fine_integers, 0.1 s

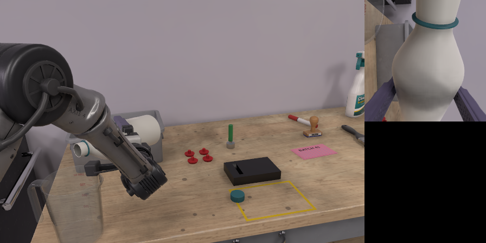R 458 -116 187, 97 21 -6, 8 -10 99, 77. Camera -249 -156 487, 92 -15 -36, -18 -98 -5
45756,-11648,18665,12387,13679,14133,7673

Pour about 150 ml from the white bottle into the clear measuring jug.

45732,-11597,19301,11817,13672,13933,6600
